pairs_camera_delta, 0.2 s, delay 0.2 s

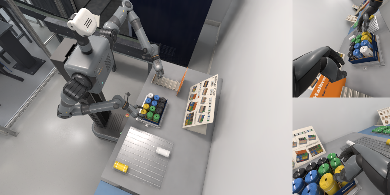R -25 109 1246, 70 6 71, 39 80 -45, 52, tips 17 12 124, 27 80 125, 6 81 124, -13 40 65. L 106 -180 1331, 24 66 71, -23 -68 70, 20, tips 17 -29 123, 25 -65 124, 6 -65 124, -13 -40 66. Base. Camera 1275, 2 -48 -88

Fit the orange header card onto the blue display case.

R: position x=+2 y=+8 z=-26 rotation rx=-1.2 ry=-2.1 rz=-9.2 grip=-1 thumb thumb_x=+0 thumb_y=+1 thumb_z=+0 index index_x=+0 index_y=+0 index_z=+0 middle middle_x=+0 middle_y=+0 middle_z=+0 ring ring_x=+0 ring_y=+0 ring_z=+1 | L: position x=+35 y=-12 z=-20 rotation rx=+5.9 ry=+1.2 rz=-4.5 thumb thumb_x=+0 thumb_y=+0 thumb_z=+0 index index_x=+0 index_y=+0 index_z=+0 middle middle_x=+0 middle_y=+0 middle_z=+0 ring ring_x=+0 ring_y=+0 ring_z=+0 | base forward=+0 left=+0 turn_left=+0.0
